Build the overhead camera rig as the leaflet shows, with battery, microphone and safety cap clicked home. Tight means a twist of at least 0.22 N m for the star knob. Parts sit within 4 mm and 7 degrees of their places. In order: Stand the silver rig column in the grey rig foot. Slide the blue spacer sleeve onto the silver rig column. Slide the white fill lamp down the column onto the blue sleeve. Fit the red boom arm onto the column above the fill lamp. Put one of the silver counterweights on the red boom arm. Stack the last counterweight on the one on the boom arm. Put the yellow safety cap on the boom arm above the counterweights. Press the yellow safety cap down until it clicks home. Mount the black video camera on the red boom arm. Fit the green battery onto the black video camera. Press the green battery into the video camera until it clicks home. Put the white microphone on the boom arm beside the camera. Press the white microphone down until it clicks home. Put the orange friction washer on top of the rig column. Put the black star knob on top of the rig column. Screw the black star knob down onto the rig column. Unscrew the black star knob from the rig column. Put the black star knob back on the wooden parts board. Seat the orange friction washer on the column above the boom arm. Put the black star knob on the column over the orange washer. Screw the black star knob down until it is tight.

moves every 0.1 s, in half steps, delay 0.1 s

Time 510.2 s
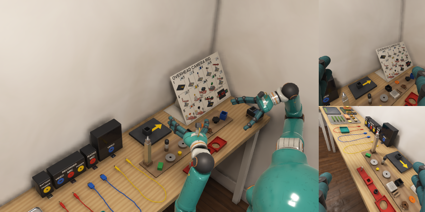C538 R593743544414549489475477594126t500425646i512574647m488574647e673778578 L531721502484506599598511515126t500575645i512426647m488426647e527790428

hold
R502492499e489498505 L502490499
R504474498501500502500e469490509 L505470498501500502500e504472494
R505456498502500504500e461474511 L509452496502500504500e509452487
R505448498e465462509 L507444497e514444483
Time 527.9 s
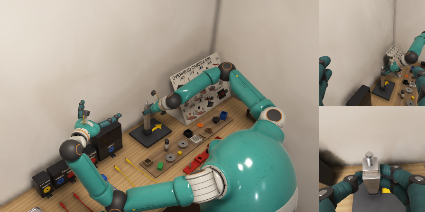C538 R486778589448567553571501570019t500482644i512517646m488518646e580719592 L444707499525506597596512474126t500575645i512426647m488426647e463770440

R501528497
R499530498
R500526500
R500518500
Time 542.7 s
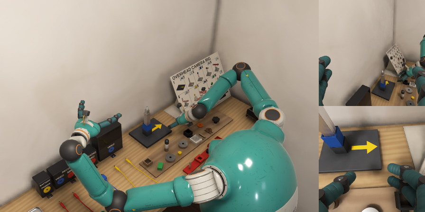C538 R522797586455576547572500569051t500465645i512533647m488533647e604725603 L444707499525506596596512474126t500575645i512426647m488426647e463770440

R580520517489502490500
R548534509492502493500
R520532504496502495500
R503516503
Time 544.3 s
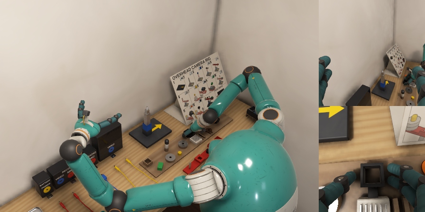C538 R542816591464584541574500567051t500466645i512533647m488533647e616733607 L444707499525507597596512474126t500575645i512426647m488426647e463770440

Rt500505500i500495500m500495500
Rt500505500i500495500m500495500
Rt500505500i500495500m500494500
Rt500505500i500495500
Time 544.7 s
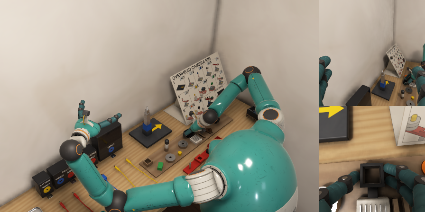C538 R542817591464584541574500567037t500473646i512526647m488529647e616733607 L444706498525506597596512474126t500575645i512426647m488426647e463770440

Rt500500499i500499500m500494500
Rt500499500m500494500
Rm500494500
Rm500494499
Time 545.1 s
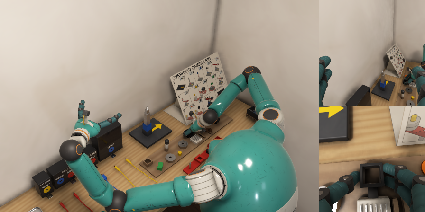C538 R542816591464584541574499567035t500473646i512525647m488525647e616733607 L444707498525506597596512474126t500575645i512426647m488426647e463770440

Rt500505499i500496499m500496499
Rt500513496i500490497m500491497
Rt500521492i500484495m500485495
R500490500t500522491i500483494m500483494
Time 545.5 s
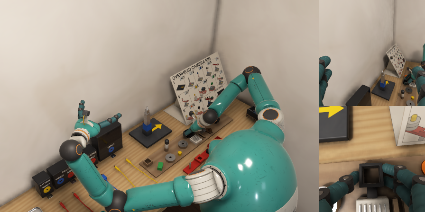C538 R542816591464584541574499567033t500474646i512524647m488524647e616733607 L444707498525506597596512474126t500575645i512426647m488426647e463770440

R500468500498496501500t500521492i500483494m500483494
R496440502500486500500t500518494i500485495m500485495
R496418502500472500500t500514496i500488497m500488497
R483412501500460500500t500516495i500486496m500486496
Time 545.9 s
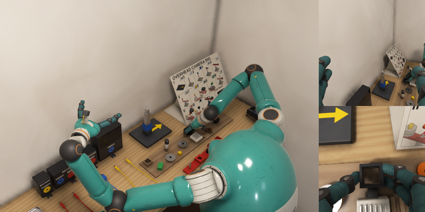C538 R542810591462584539571500570030t500476645i512523646m488523646e620729606 L444706499525506596596512474126t500575645i512426647m488426647e463770440

R461420502500452500500t500519493i500485495m500484495e533446485
R443434504500448500500t500521492i500483494m500483494e509454487
R434444503500448500500
R429450503499448498500i500483495
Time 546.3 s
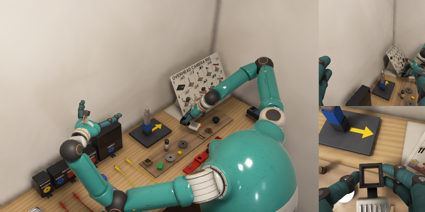C538 R536794591452584526548500588031t500475645i512523646m488523647e627717603 L445706498525506597596512474126t500575645i512426647m488426647e463770440

R428450501500446500500
R428448501500446500500
R426448502500448500500
R426450502500448500500
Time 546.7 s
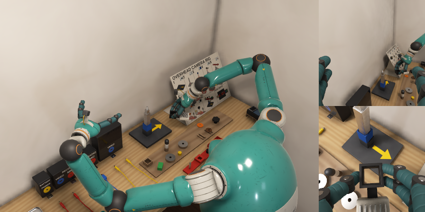C538 R520782591445584506510500599030t500475645i512523646m488523646e621713602 L444706498525506597596512474126t500575645i512426647m488426647e463770440

R426450502500446500500
R426448502500446500500
R426450500500446500500
R428452501500448500500
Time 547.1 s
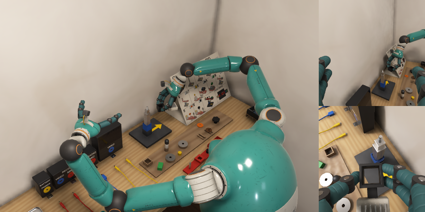C538 R502769591448584481466500594030t500475645i512523646m488523646e607717602 L444707499525507597596512474126t500575645i512426647m488426647e463770440

R431456502501452502500
R444472503499458503500
R466502502501470502500
R486520504501482502500
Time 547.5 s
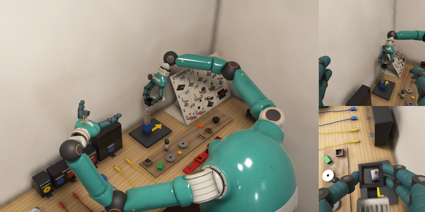C538 R488760590458583463435501576030t500475645i512523646m488523646e585721596 L444707498525507597596512474126t500575645i512426647m488426647e463770440

R497512503
hold
R500500500502500499500
hold
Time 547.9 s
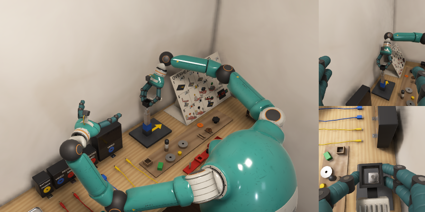C538 R486763590461583460429500570030t500475645i512523646m488523646e581724594 L444707499525507597596512474126t500575645i512426647m488426647e463770440

hold
R499510503504504500500
R499522503508508499500
R499538503
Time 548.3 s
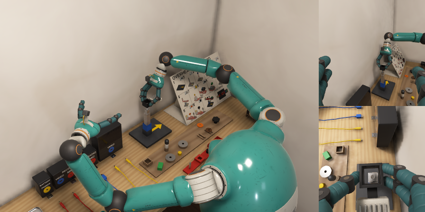C538 R486764590461584462429499571030t500475645i512523646m488523646e581724594 L444707498525506597596512474126t500575645i512426647m488426647e463770440

R500548500
R500546500
R500532500
R500522500501500502500
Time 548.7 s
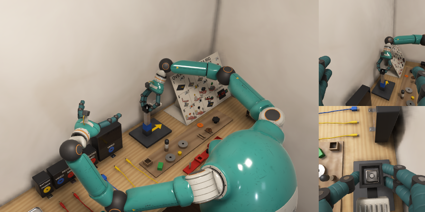C538 R486772591460585465431498572030t500475645i512523646m488523646e582728595 L444707499525506597596512474126t500575645i512426647m488426647e463770440

R500522500
R500534500
R499546498e498516501
R500554500
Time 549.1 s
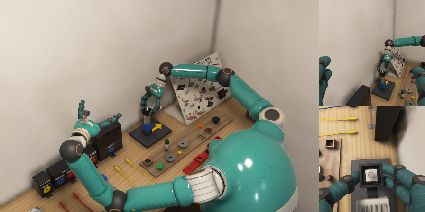C538 R486778591460585465431497572030t500475645i512523646m488523646e583731596 L444706498525506597596512474126t500575645i512426647m488426647e463770440

R500552500
R499548498
R499536498
R499526498
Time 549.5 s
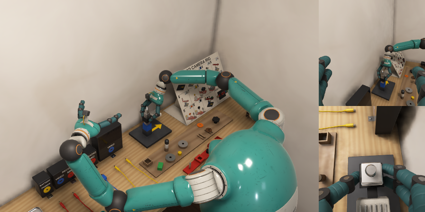C538 R486790591460585465431497573030t500475645i512523646m488523646e582736596 L444707499525507597596512474126t500575645i512426647m488426647e463770440

R499520498
R500510500t500519493i500485495m500485495
Rt500515496i500488497m500488497
Rt500517494i500486496m500487496
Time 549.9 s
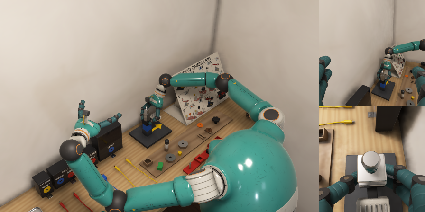C538 R486794591460585465431497572030t500475645i512523646m488523646e582738596 L445706499525506597596512474126t500575645i512426647m488426647e463770440

Rt500519493i500485495m500485495
Rt500515495i500488496m500488496
Rt500505499i500496499m500496499
Rt500499500i500501500m500501500
Rt500498500i500502500m500502500
Rt500497500i500503500m500503500
Rt500496500i500504500m500504500
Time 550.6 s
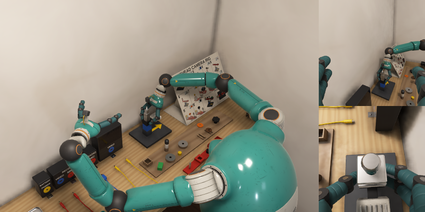C538 R486795591460585465431497573035t500473645i512525647m488525647e582738596 L444707499525506596596512474126t500575645i512426647m488426647e463770440

Rt500492500i500508500m500508500
Rt500495500
Rt500497500
hold
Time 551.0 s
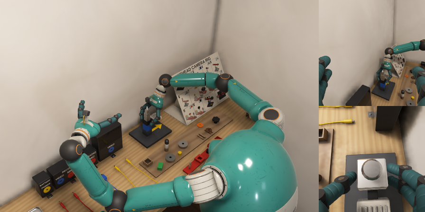C538 R486795591460585465431497573048t500467645i512532647m488532647e582738596 L444706498525506597596512474126t500575645i512426647m488426647e463770440

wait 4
R501496502
R508482507
R517462514t500497500i500502500m500502500
R522444519
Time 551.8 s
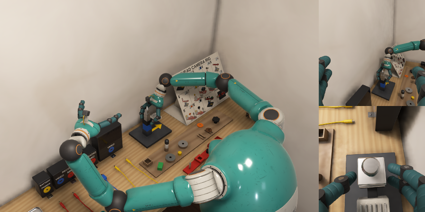C538 R487793591460585465431497573050t500467645i512533647m488533647e583737597 L444707498525506597596512474126t500575645i512426647m488426647e463770440

R522434519
R512420512501498497500
R506406504502498495500
R514404492502498495500e502440490
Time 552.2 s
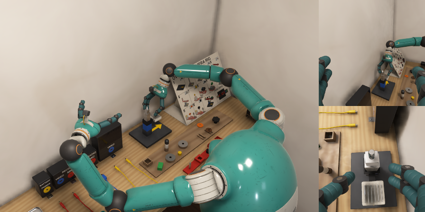C538 R491779595460585465431497572054t500464645i512535647m488535647e586730598 L445706499525506596596512474126t500575645i512426647m488426647e463770440

R528412479502498495500
R551440462505498496500
R570472447505498496500
R579500442502498495500
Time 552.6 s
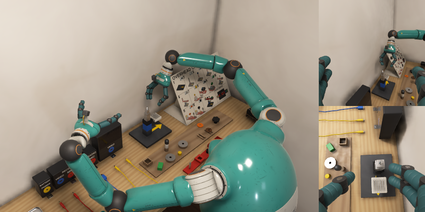C538 R497761590464587467430498571054t500464645i512535647m488535647e591718598 L444707498525506597596512474126t500575645i512426647m488426647e463770440

R579516441502498495500
R575534442502496495500e565492513
R572548446502496495500e557496510
R568556447502496495500e550502508
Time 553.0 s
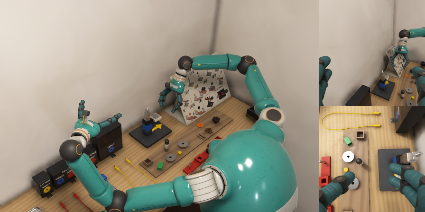C538 R514764577467589469429498570054t500464645i512535647m488535647e607715602 L444707498525506596596512474126t500575645i512426647m488426647e463770440

R567560448502496495500
R565560449502498495500
R566560451503498497500
R566560451503498497500
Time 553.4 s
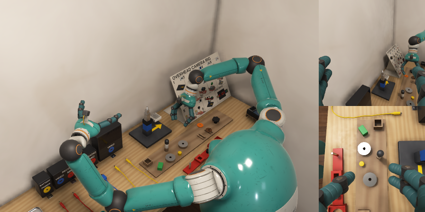C538 R529777566471591471427499569054t500464645i512535647m488535647e617716603 L444707499525506596596512474126t500575645i512426647m488426647e463770440

R566560451502498495500e522506501
R565560449504496494500e516504502
R565560449e512508501
R562560452503498497500e507518506
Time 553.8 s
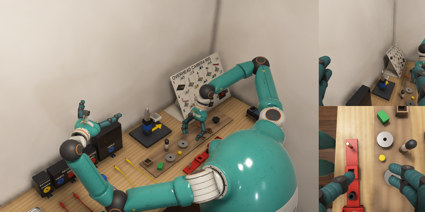C538 R541788557474592472426499568054t500464645i512535647m488535647e623718604 L445706498525506597596512474126t500575645i512426647m488426647e463769440

R554558460503498497500e501524506
R536552473501498497500
R516542486501498497500
R505526496
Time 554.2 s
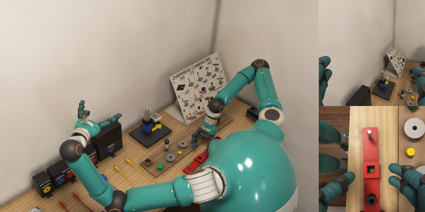C538 R555803547476594474425499566054t500464645i512535647m488535647e624722605 L445706498525506597596512474126t500575645i512426647m488426647e463769440

hold
hold
hold
R498518501500502500500
R496536500
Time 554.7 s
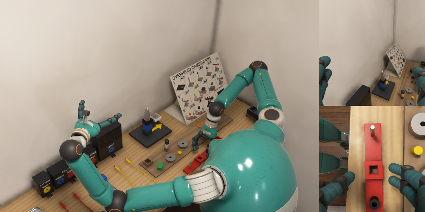C538 R555806547477594474425500566054t500464645i512535647m488535647e622725606 L444706498525506597596512474126t500575645i512426647m488426647e463770440

R496544500500502500500
R497544499500502500500
R500538500
R500528500
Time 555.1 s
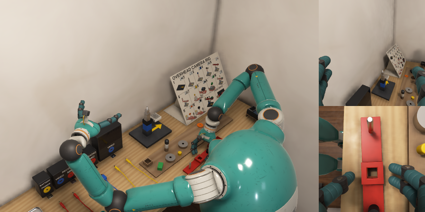C538 R554815547477594475426500567054t500464645i512535647m488535647e619731606 L444707499525506597596512474126t500575645i512426647m488426647e463770440

R500516500
Re497496499
hold
Rt500504500i500496500m500496500
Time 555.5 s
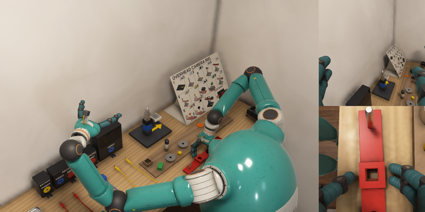C538 R554819547477594475426500567054t500464645i512535647m488535647e618733607 L444706498525506597596512474126t500575645i512426647m488426647e463770440

Ri500495500m500495500
Rt500505500i500495500m500495500
Rt500504500i500495500m500495500
Rt500504500i500495500m500495500
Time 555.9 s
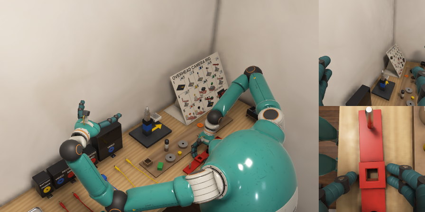C538 R554819547477594475426500567048t500467645i512532647m488532647e618733607 L444707499525506597596512474126t500575645i512426647m488426647e463770440

Rt500504500i500495500m500495500
Rt500504500i500499500m500495500
Rt500504500m500495500
Rt500507498i500494498m500494498
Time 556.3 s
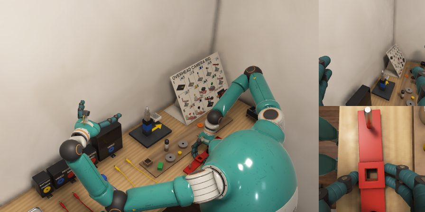C538 R554819547477594475426500567038t500472645i512527647m488526647e618733607 L444707498525506597596512474126t500575645i512426647m488426647e463770440

Rt500524491i500479494m500480494
Rt500539480i500468487m500468486
Rt500542475i500465485m500465484
R500496500t500543474i500465484m500464483
R498478501t500542475
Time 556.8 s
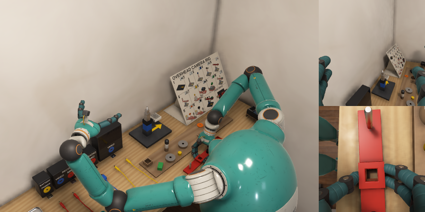C538 R554819547477594475426500567033t500475644i512525646m488525646e618733607 L444707498525506597596512474126t500575645i512426647m488426647e463770440

R496456502
R485436511
R468426521500502500500
R449432534
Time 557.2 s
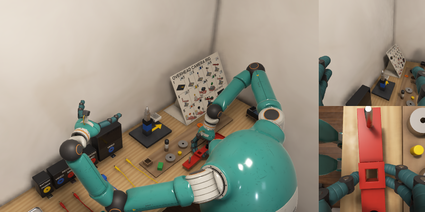C538 R552808548477594475426500567033t500475644i512525646m488525646e620727606 L445706498525506597596512474126t500575645i512426647m488426647e463770440

R436444542
R427448548500502500500
R427448548e466480493
R426446546e461480491
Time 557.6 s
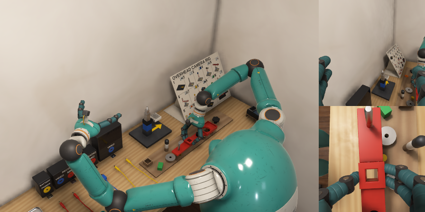C538 R540797556476594474427500568033t500475644i512525646m488525646e617722605 L444707499525506597596512474126t500575645i512426647m488426647e463770440

R428448545502502499500e459486492
R429446547e458488490
R429448547500502500500e454492490
R427446548e452490486
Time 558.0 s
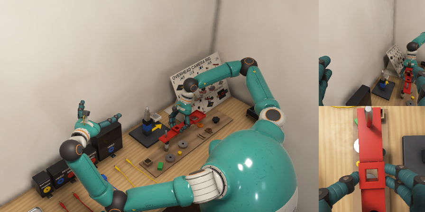C538 R524786566476594474428500569033t500475644i512525646m488525646e608719603 L444707498525507597596512474126t500575645i512426647m488426647e463770440

R427448548
R426446546503502501500
R428450545
R429448547503504501500
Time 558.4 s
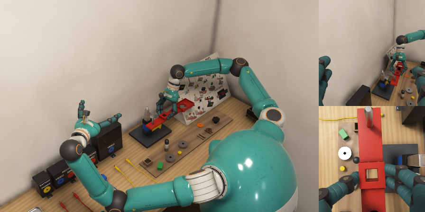C538 R506772577476593474428500570033t500475644i512525646m488525646e597717599 L444707499525507597596512474126t500575645i512426647m488426647e463770440

R429446547
R430448545
R436456542500502500500
R455484531
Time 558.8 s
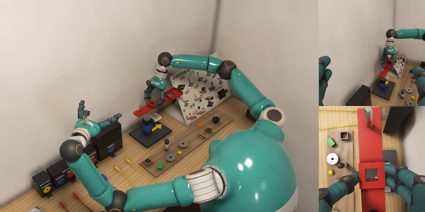C538 R491761587475593474429500570033t500475644i512525646m488525646e581717592 L444707499525507597596512474126t500575645i512426647m488426647e463770440

R475512518
R490516511
R498506505503502501500
hold
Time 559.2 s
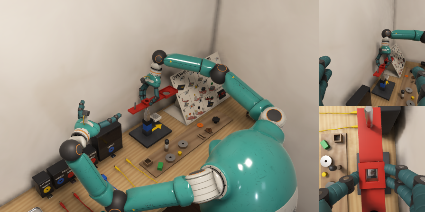C538 R486762590475593474429500571033t500475644i512525646m488525646e572719586 L444707499525507597596512474126t500575645i512426647m488426647e463770440

hold
R500508500506502495500
R500520500510502493500
R501532497508502494500
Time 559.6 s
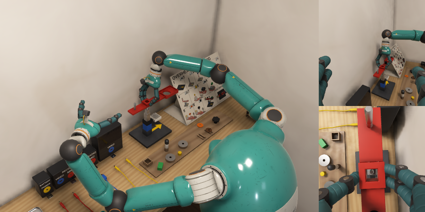C538 R486764590476594478430499572033t500475644i512525646m488525646e572719586 L444706499525506597596512474126t500575645i512426647m488426647e463770440

R502538499
R500530500
R500516500
R502512499
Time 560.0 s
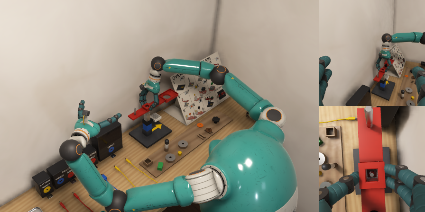C538 R486771590477595480431499572033t500475644i512525646m488525646e572721587 L444707499525507596596512474126t500575645i512426647m488426647e463770440

R502514499
R500516500
R500516500
R500516500e501500502
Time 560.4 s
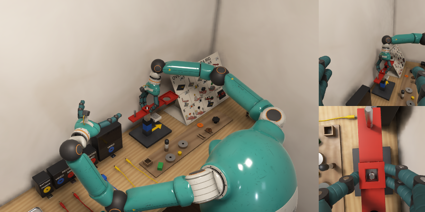C538 R486774590477595480431499572033t500475644i512525646m488525646e573723588 L444707499525506597596512474126t500575645i512426647m488426647e463770440

R500514500e501500502
R500508500e500502500
Re499502498
Rt500541476m500463482
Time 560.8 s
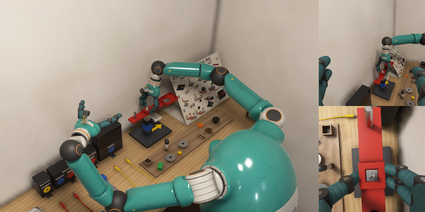C538 R486776590477595480431498572033t500475644i512525646m488525646e573723588 L445706498525506597596512474126t500575645i512426647m488426647e463770440

hold
Rt500533485i500472490m500471489
Rt500512497i500490498m500490498
Rt500499500i500501500m500501500
Rt500498500i500502500m500502500
Rt500497500i500503500m500503500
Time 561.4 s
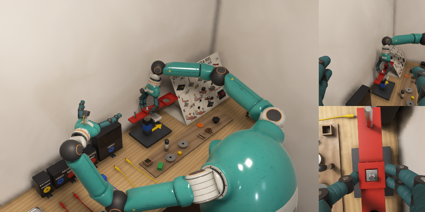C538 R486776590477595480431498572036t500474644i512526646m488526647e573723588 L444707498525506596596512474126t500575645i512426647m488426647e463770440

Rt500497500i500503500m500503500
Rt500492500i500507500m500507499
Rt500493501m500506500
hold
